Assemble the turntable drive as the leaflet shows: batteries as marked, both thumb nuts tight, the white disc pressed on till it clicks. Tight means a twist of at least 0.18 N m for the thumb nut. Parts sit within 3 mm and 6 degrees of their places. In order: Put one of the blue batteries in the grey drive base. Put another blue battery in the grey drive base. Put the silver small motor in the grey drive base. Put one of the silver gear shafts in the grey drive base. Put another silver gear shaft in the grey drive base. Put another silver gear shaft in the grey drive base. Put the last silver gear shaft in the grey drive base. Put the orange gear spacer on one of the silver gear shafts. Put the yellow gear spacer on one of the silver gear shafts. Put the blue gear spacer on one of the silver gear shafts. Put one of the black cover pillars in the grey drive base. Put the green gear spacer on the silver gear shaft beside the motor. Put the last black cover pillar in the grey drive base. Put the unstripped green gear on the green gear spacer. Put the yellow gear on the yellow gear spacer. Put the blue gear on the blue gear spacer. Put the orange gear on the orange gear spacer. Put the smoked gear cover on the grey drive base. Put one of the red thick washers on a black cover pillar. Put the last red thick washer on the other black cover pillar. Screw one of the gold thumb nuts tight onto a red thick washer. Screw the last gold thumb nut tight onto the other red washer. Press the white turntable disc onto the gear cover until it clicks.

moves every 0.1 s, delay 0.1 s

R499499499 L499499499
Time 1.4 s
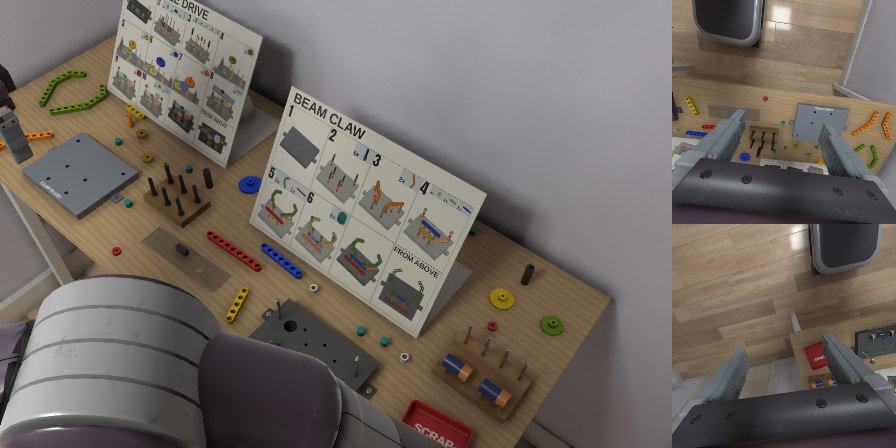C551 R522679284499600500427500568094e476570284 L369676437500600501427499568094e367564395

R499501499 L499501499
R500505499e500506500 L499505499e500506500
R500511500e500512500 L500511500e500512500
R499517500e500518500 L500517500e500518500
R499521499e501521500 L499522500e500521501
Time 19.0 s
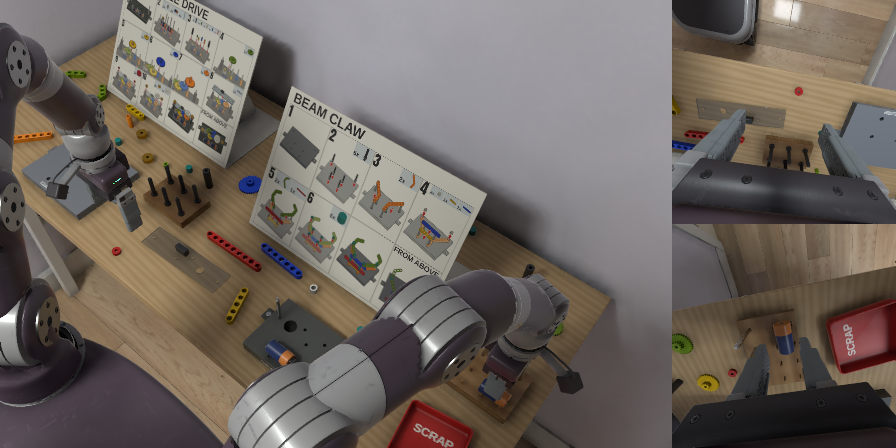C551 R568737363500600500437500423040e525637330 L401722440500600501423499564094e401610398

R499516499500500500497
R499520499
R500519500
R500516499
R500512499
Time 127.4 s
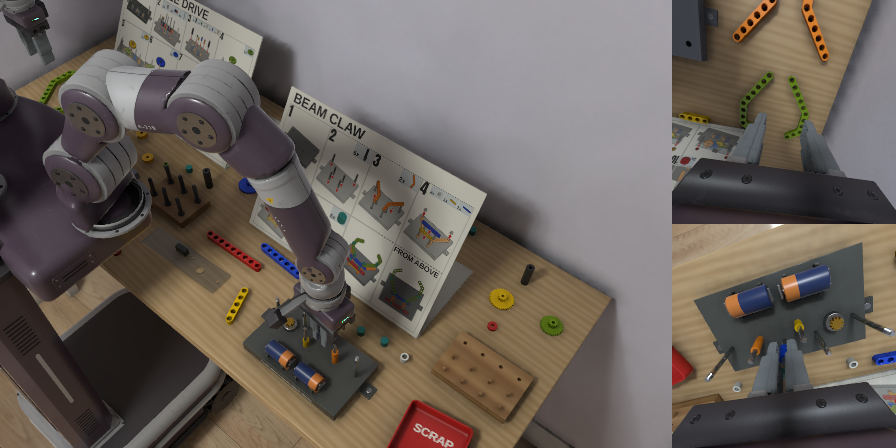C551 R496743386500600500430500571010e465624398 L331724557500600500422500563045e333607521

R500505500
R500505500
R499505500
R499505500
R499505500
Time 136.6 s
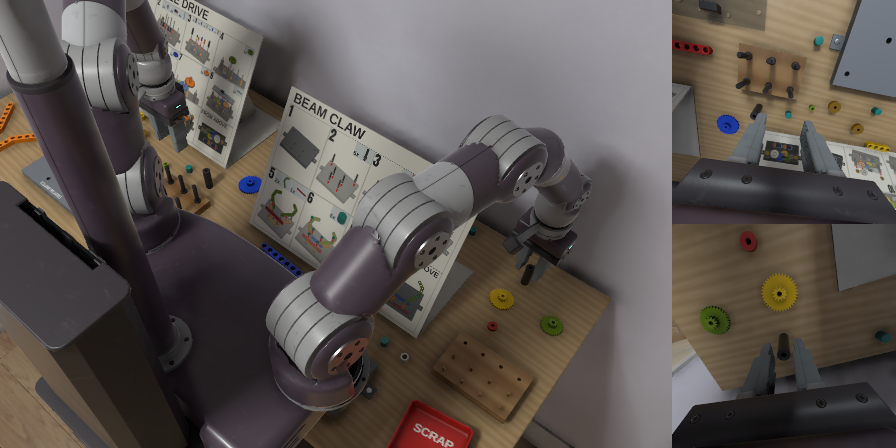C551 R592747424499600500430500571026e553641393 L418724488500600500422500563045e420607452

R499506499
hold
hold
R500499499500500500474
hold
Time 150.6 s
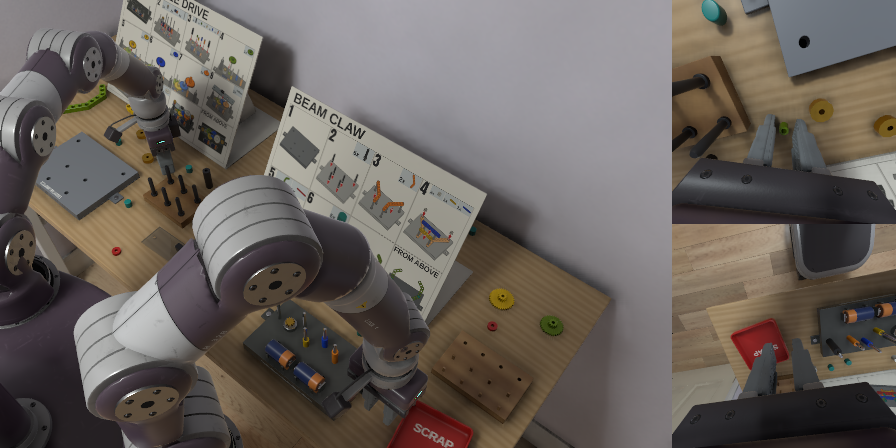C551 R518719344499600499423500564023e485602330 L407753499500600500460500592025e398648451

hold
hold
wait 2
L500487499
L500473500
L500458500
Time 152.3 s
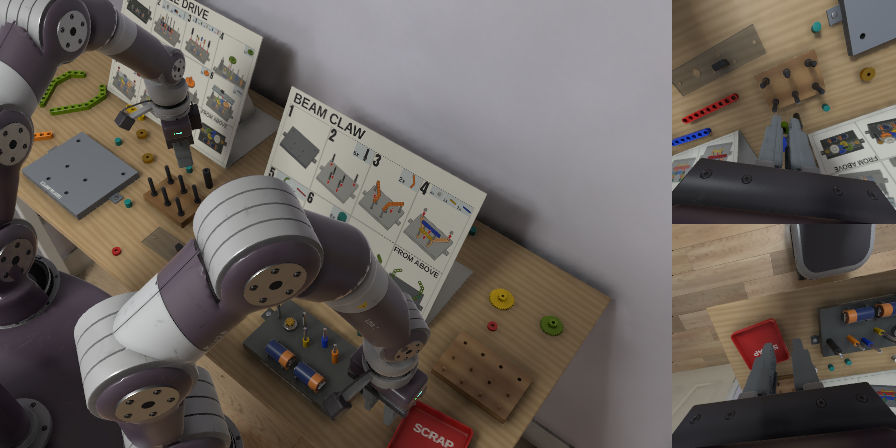C551 R518719344499600499423500564023e485602330 L428723471499600501471499596011e407617429

L534499453499506499500
L534500453499506500500
L534500453499506500500
L534500453499506499500
L534499453499506499500
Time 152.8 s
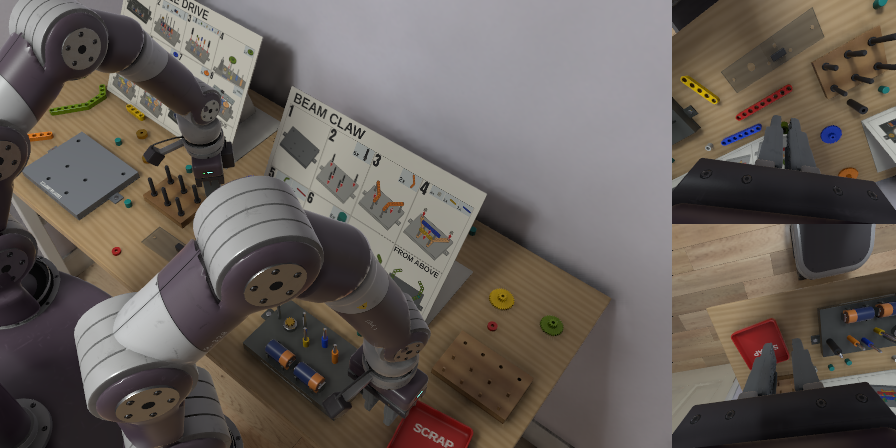C551 R518719344499600499423500564023e485602330 L447723448499600501481499598011e417612416

L534499453499506499500
L533500454499506500500
L533500454499506500500
L534500453499506499500
L534500453499506499500
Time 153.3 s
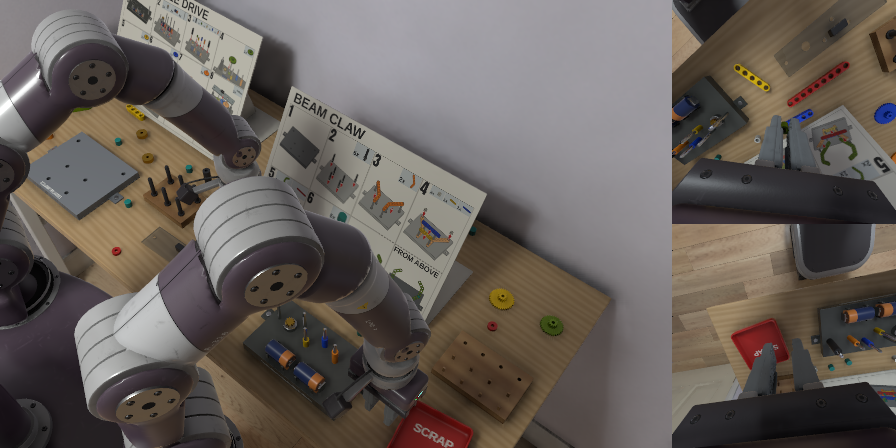C551 R518719344499600499423500564023e485602330 L465723424499600501492499600011e427612403

L534500453499506499500
L534499453499506499500
L533501455499505499500
L529508459499505499500
L524516465499505499500
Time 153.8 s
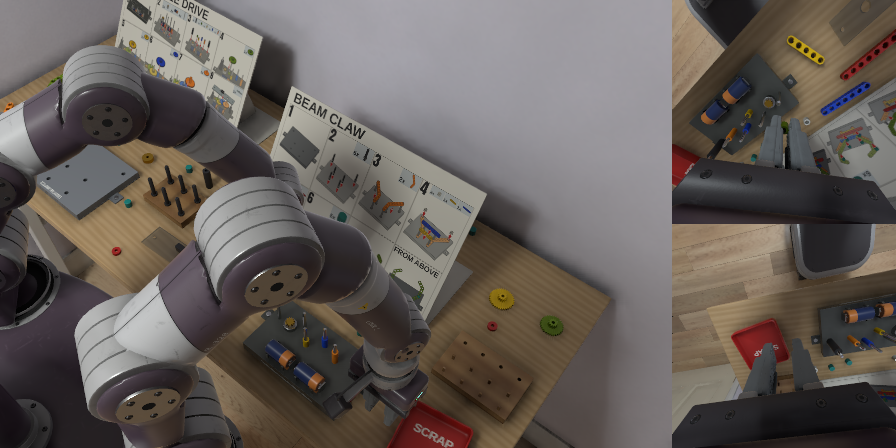C551 R518719343499600499423500564023e485602330 L483724401500600501502499600011e437615391

L515522479
L505523492
L500514499
hold
L498500500
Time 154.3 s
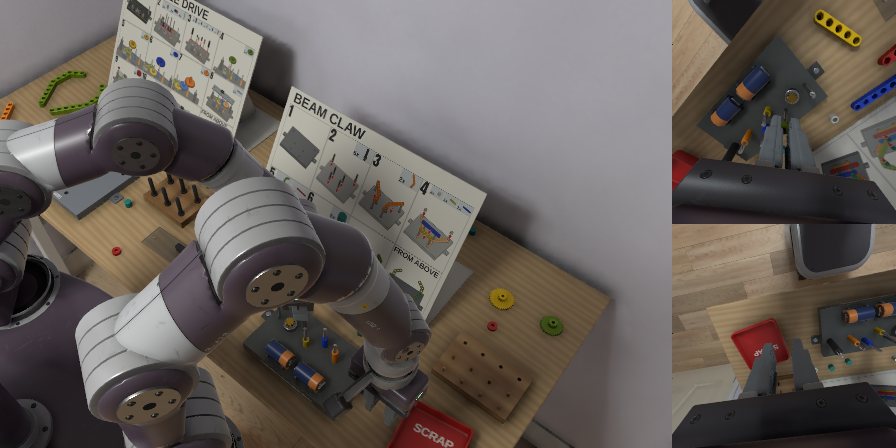C551 R518719344499600500423499564023e485602330 L488733393500600500505500600011e444622386

hold
hold
L501499502
L502499503
L501501502
L500503501
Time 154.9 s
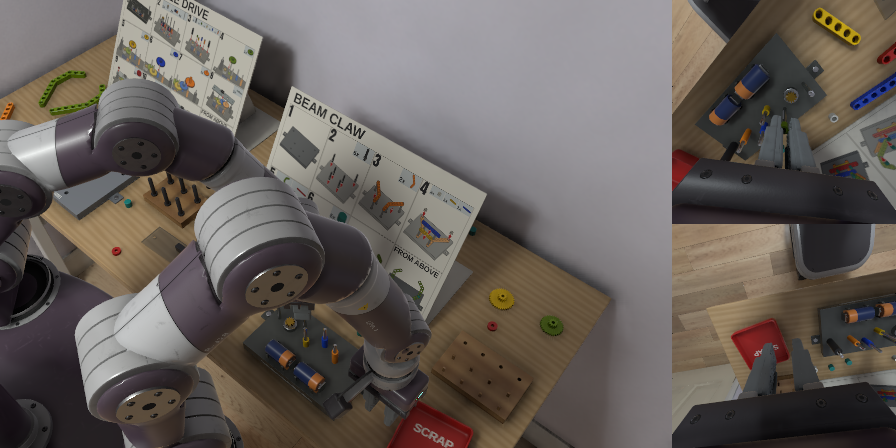C551 R518719343499600500423499564023e486602330 L489733394500600500505500600011e444623387

L499504500
L499505500
L499505500
L499505500
L498504500
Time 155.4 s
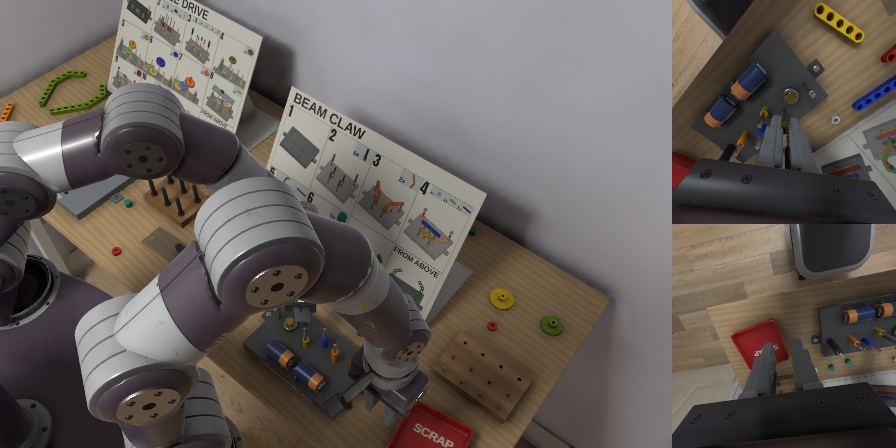C551 R518719343499600500423499564023e486602330 L489736394500600500505500600011e446625387

L498504500
L498505500
L499505500
L499504500
L499504500
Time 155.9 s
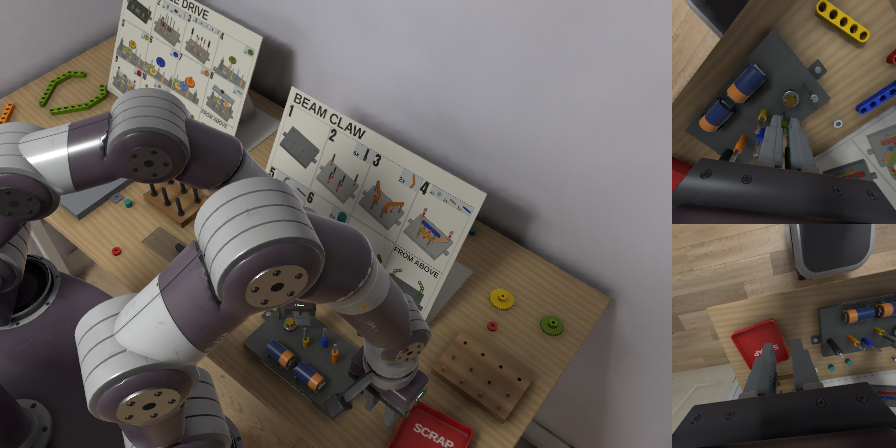C551 R518719343499600500423499564023e486602330 L489739394500600500505500600011e447627387

L499505499
L499505499
L499505500
L499504500
L499504500
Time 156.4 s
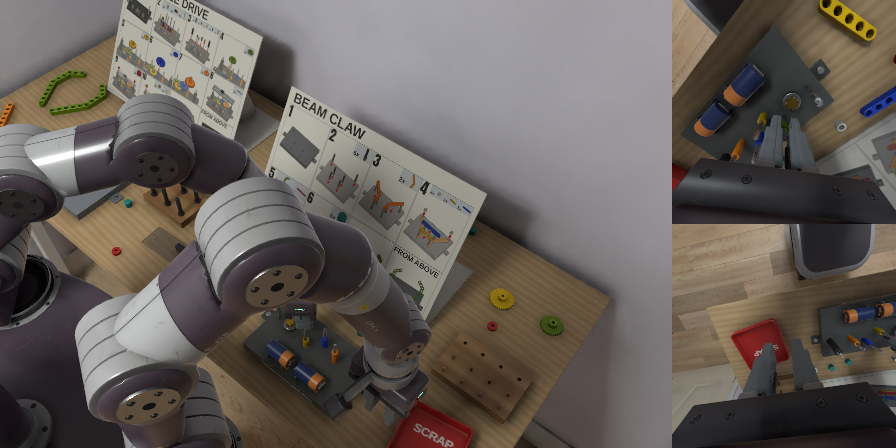C551 R518719343499600500423499564023e486602330 L489742394500600500505500600011e448629388

L498504500
L498505500
L499505500
L499505500
L499504500
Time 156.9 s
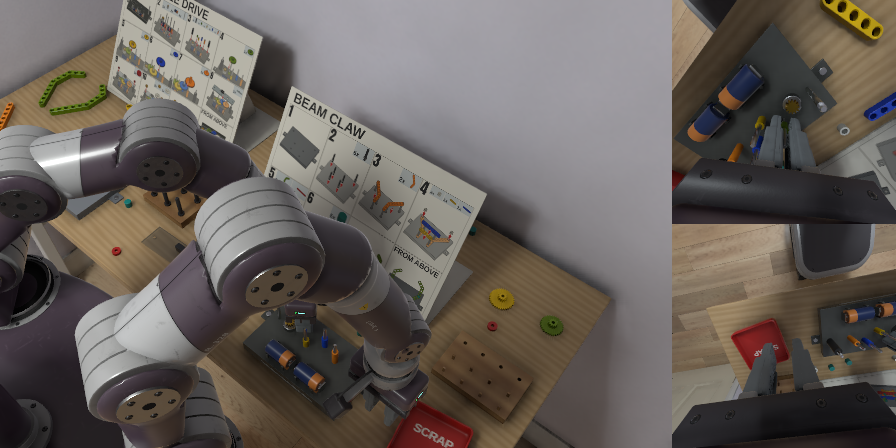C551 R518719343499600500423499564023e486602330 L489744394500600500505500600011e449631388

L498504500
L498505500
L499505500
L499504500
L499502500
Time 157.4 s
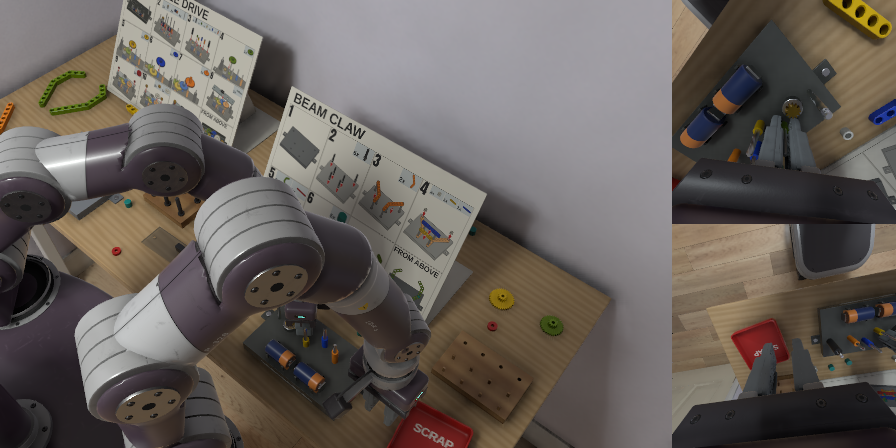C551 R518719343499600500423499564023e485602330 L489747394500600500505500600011e450633388

hold
hold
L499500500500500500514
L499500500500500500508
hold
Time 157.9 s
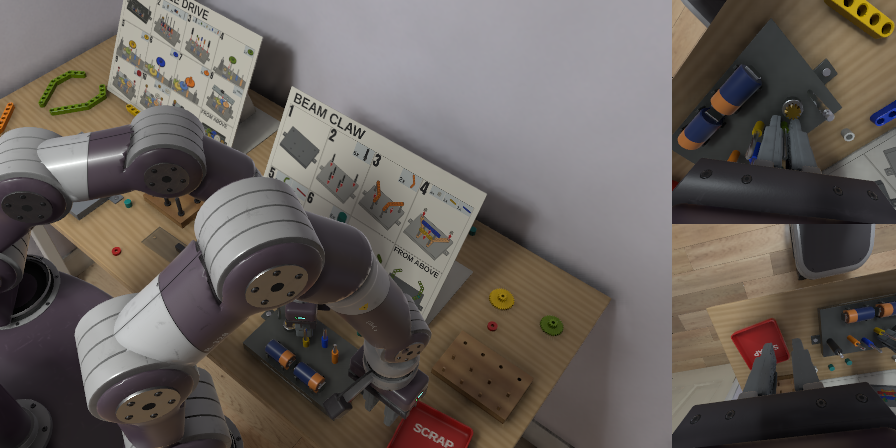C551 R518719343499600500423499564023e486602330 L489748394500600500505500600024e450633388

hold
L499493500
L499481500
L499467500
L499456500
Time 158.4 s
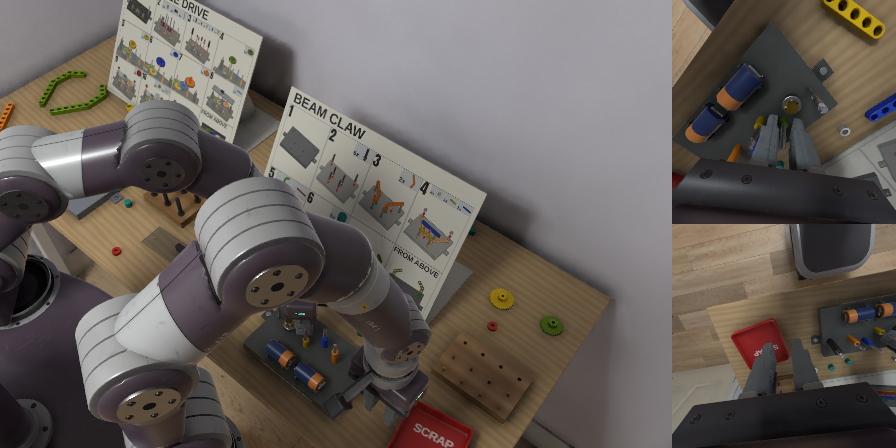C551 R518719343499600500423499564023e485602330 L489743394501600500505500600019e449631388

L496451505500499500500
L491450514500496501500
L483462526500493501512
L476479538500490501500
L472492545500488501500
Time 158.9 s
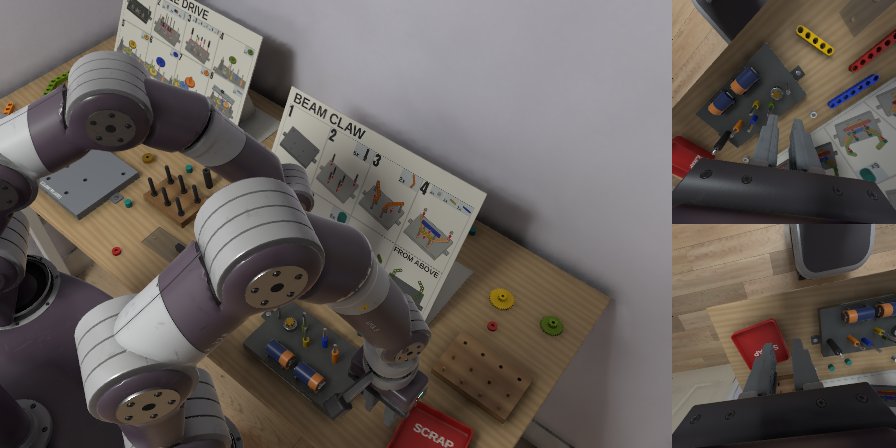C551 R518719343499600500423499564023e486602330 L484721402501600500498500600030e438615389

L470499548500487500500
L469501548501487500500
L469502547501487501500
L469502548501487501500
L470502548500487500500
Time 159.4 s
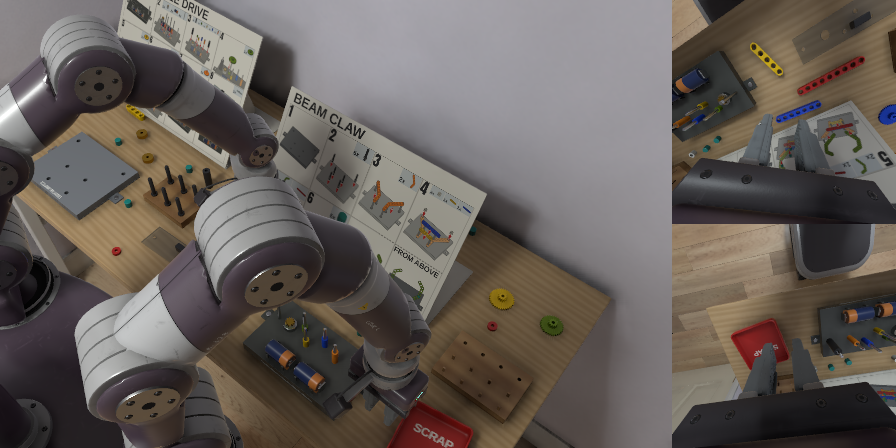C551 R518719343499600500423499564023e486602330 L469721427500600500476500597031e429612402

L470502548501487500500
L469502548501487501500
L469502547501488501500
L470502547501488500500
L470503547501487500500
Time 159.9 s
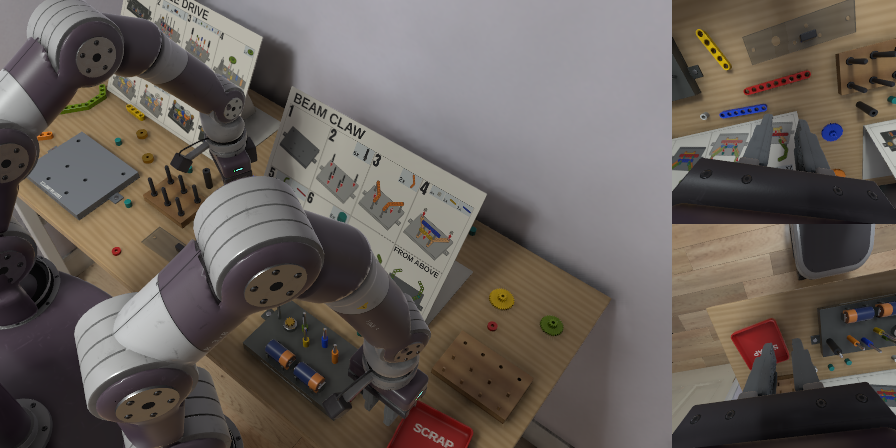C551 R518719344499600500423499564023e485602330 L453722451500600499454501589031e422614416

L470502548501487501500
L470502549501487501500
L470502548501487500500
L472509543501488500500
L477520534501491501500
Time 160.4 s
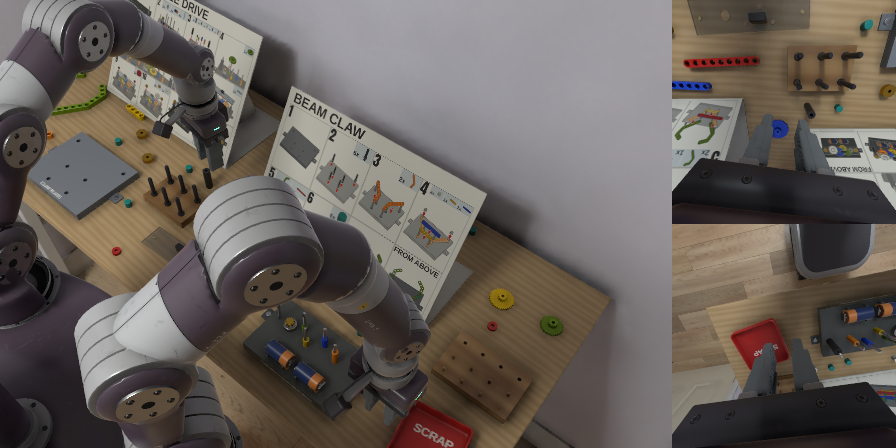C551 R518719344499600500423499564023e485602330 L438724476501600499435501576031e414620429

L485527523501494501500
L493527510501497500500
L498519502
L500509499
hold
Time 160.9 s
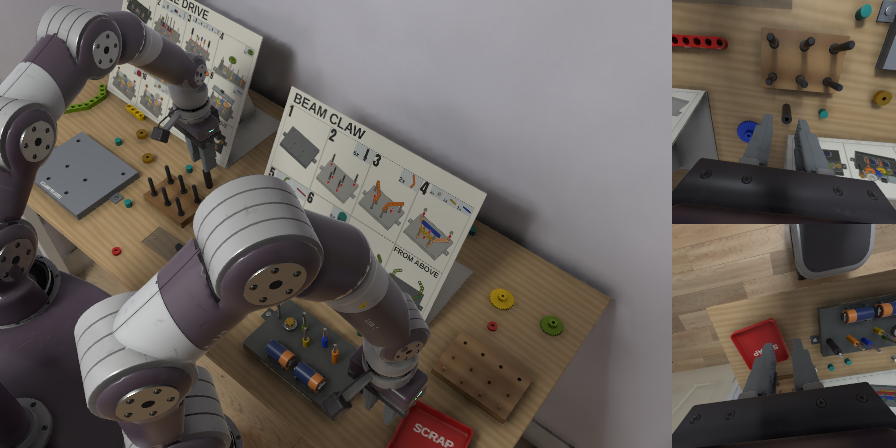C551 R518719344499600500423499564023e485602330 L433735484500600500430500571031e412630438

hold
hold
L499508502
L498518504500500500496
L498523504
L499522501
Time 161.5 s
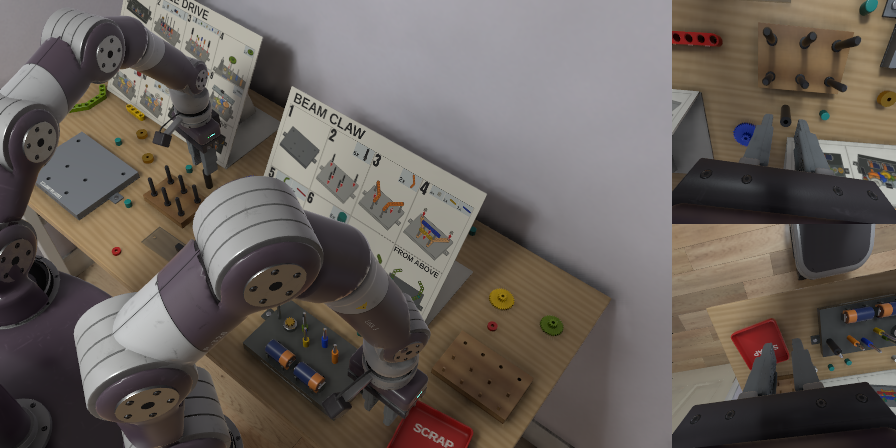C551 R518719343499600500423499564023e485602330 L433739485500600500430500571026e412634440

L499519500
L499516499
L499509499
L500503499
hold
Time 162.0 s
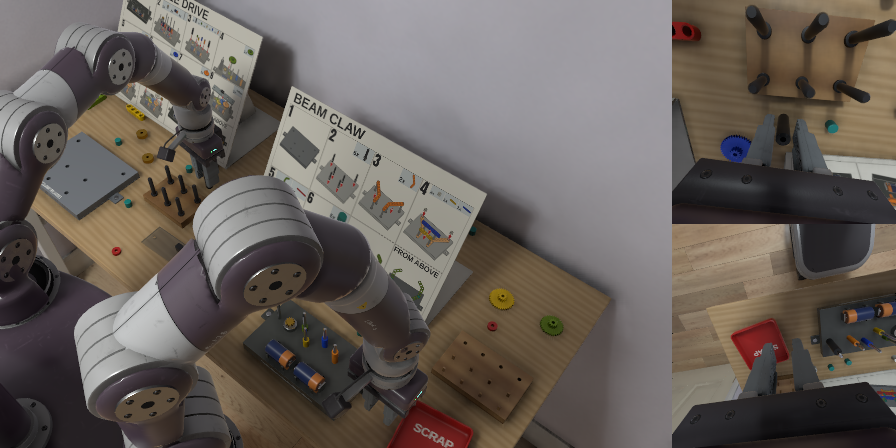C551 R518719344499600500423499564023e485602330 L433749486500600500430500571027e413641443

L500499499501500500474
hold
L499499499500500500500
hold
hold
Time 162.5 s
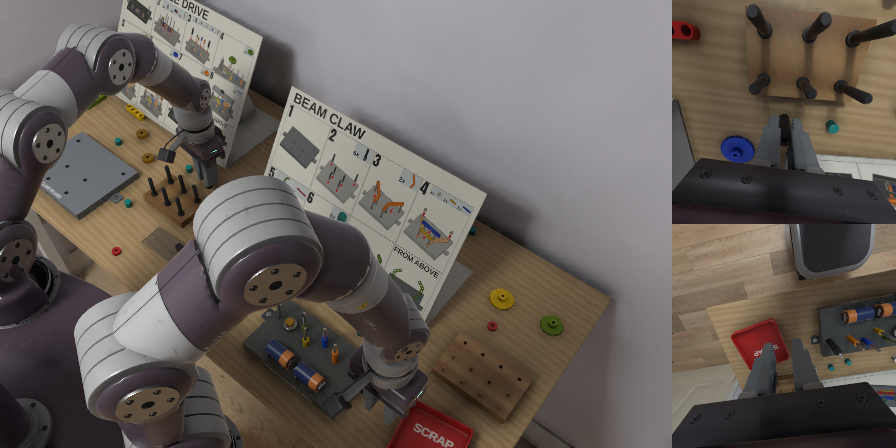C551 R518719344499600500423499564023e485602330 L433749486500600501430500571016e413641443

hold
L500487500
L500474500
L500460500
L500452498
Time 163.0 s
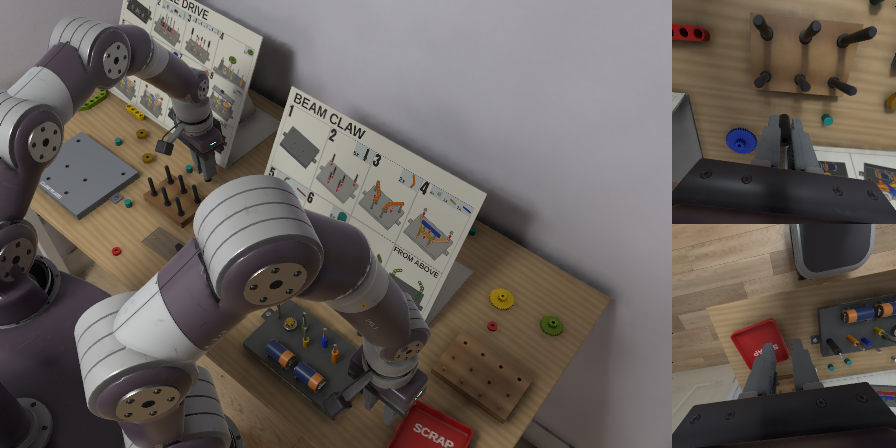C551 R518719344499600499423500564023e485602330 L433742486500600501430500571015e413637441

L504449492
L509451482
L515466469
L520480458
L524492452
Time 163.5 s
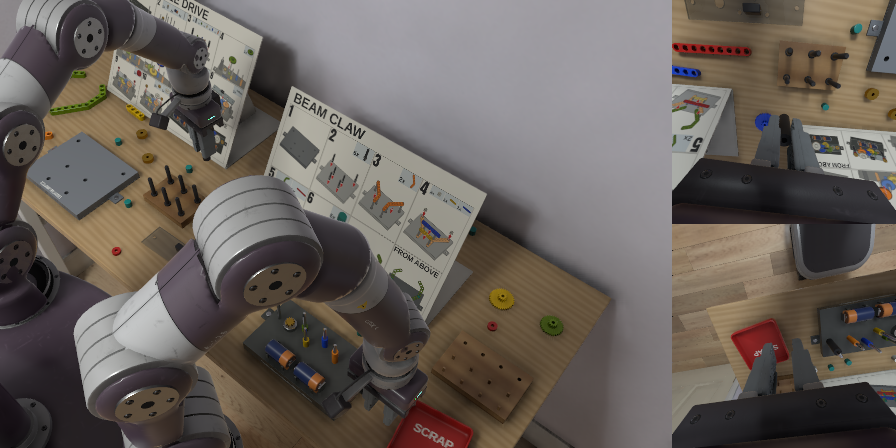C551 R518719344499600499423500564023e485602330 L437720477500600501430499571015e412620431

L525497450
L524499449
L524499450
L525499449
L524499450
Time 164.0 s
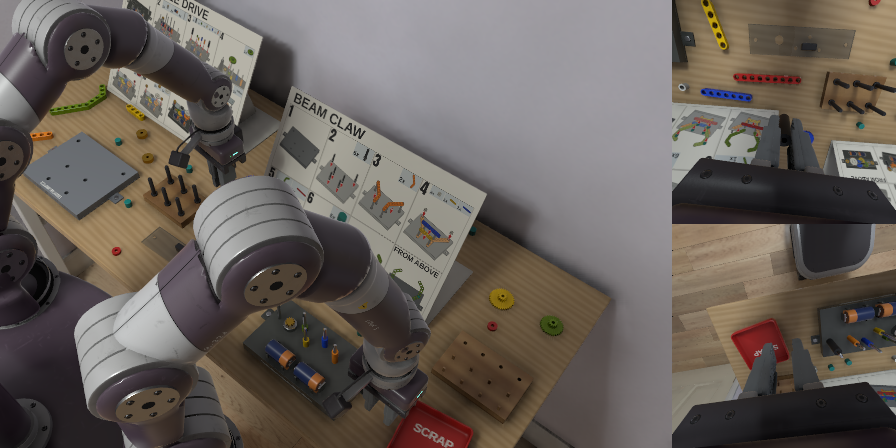C551 R518719344499600499423500564023e485602330 L451719451500600501429499571015e418612416

L524499450
L525500449
L525500450
L524500449499500500500
L524499449
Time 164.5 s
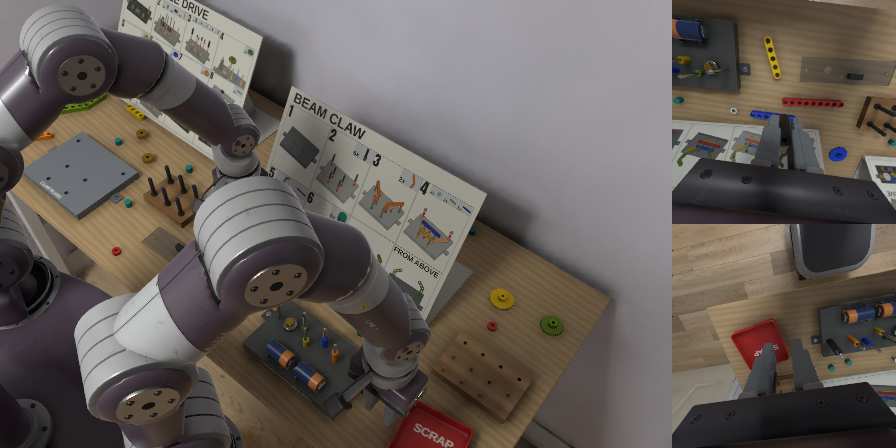C551 R518719343499600499423500564023e486602330 L464719425500600501429499571015e425610403

L524500450
L523501452
L520504457
L513512473
L505518488
